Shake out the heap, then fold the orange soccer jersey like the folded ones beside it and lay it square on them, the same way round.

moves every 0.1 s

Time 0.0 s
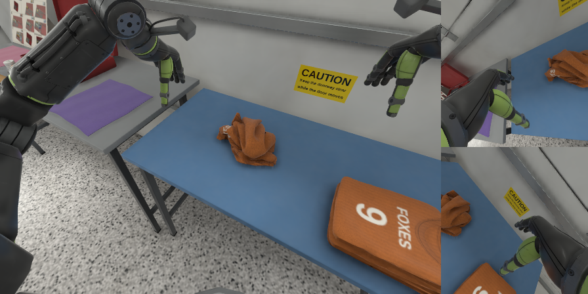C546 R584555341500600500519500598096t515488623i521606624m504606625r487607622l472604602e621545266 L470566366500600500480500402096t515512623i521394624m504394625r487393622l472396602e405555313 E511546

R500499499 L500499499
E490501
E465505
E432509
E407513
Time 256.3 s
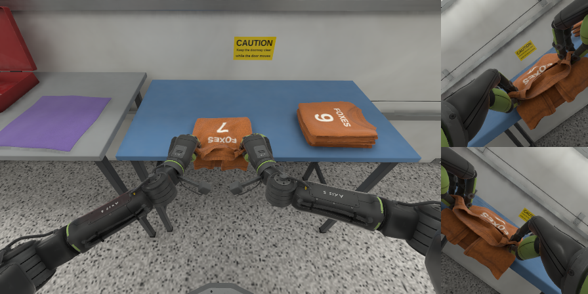C547 R520622362484574565483433572000t516535625i521549625m508549625r488547621l472586610e603594283 L481622363517574565482567428000t516464625i521448626m506450626r488453622l472452609e404610272 E500547

hold
hold
hold
hold
hold
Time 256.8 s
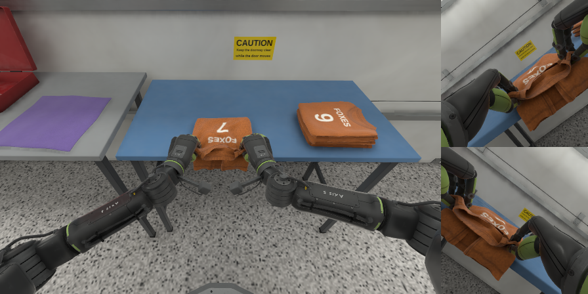C547 R520622362484574565483433572000t516535625i521549625m508549625r488547621l472586610e603594283 L481622363517574565482567428000t516464625i521448626m506450626r488453622l472452609e404610272 E500547

hold
hold
hold
hold
hold
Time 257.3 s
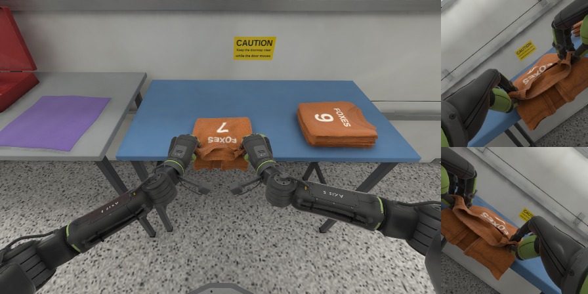C547 R520622362484574565483433572000t516535625i521549625m508549625r488547621l472586610e603594283 L481622363517574565482567428000t516464625i521448626m506450626r488453622l472452609e404610272 E500547

hold
L500498497502500500500
L500496495505500500500
L500495494507500499500
L500495494509500498500
L500497492511500497500
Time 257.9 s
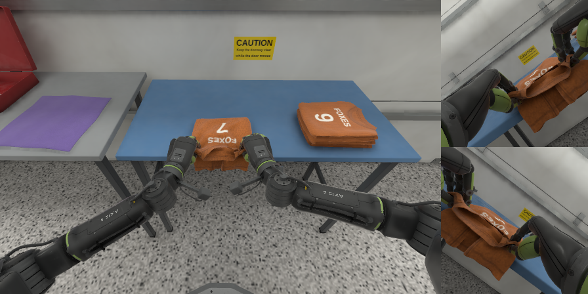C547 R520622362484574565483433572000t516535625i521549625m508549625r488547621l472586610e603594283 L481620361518567572483574435000t516464625i521448626m506450626r488453622l472452609e404613267 E500547

L501500489513500497500
L501502487515499497500e510517472
L500503486517499496500
L500503487517499496500
L501504488516499496500
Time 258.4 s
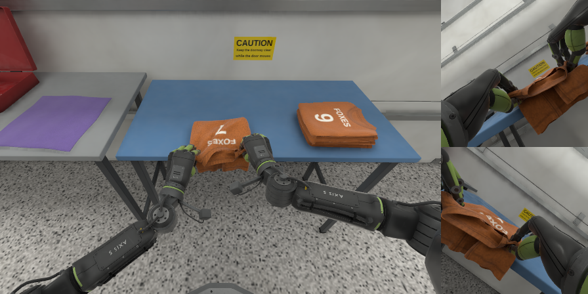C547 R520622362484574565483433572000t516535625i521549625m508549625r488547621l472586610e603594283 L481620355521543588490590458000t516464625i521448626m506449626r488453622l472452609e410621253 E500547

L501505490516499496500
L501507491516499497500
L501508493515499497500
L501508494512500497500
L501505496507500499500
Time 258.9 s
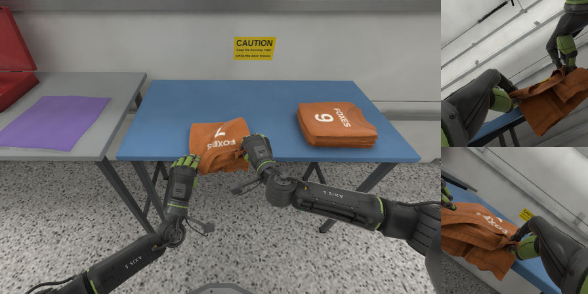C547 R520622362484574565483433572000t516535625i521549625m508549625r488547621l472586610e603594283 L482623351521517596496599484000t516464625i521448626m506449627r488453622l472452609e413623254 E500547

hold
hold
L500499500
hold
hold
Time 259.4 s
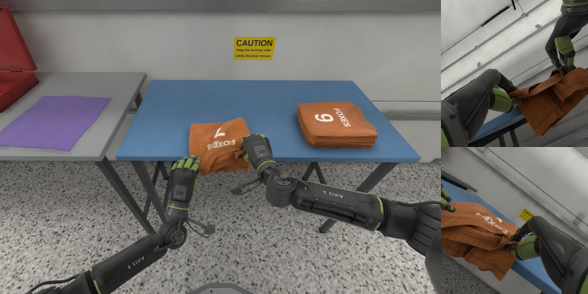C547 R520622362484574565483433572000t516535625i521549625m508549625r488547621l472586610e603594283 L482624351521515597496599486000t516464624i521448626m506449627r488453622l472452609e413623254 E500547

L503499497502499499500
L507499495504498499500
L510500494504497499500
L510499493504497499500
L509499493504497499500
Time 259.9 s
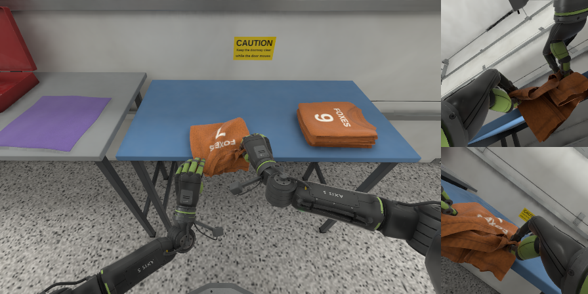C547 R520622362484574565483433572000t516535625i521549625m508549625r488547621l472586610e602594283 L486623348517508598499600492000t516463624i521448626m506449627r488453622l472452609e418625254 E500547

L508499494504497499500
L505499496
hold
hold
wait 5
L500499500498500500500t504463481i498523489m499512493r499498501l500498500
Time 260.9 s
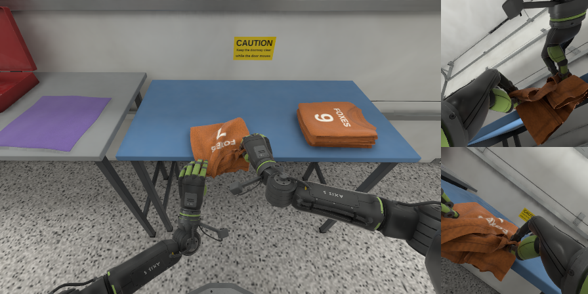C547 R520622362484574565483433572000t516535625i521549625m508549625r488547621l472586610e603594283 L488623347514505599500600495000t516463624i521448626m506449627r488453622l472452609e421626254 E500547

L499499501496501500500t501485496i500501500m498492501r498487504l496486503
L499499501494501501500t499525503i501466503m499462502r497457504l495463501
L499498500492502502500t500546500i500453500m499451501r498451501l500451494
L499497501489502502500t500553497i499455497m502457497r500458496l504464492
L499497502487503502500t500533495i499473495m502478496r503479495l503482494
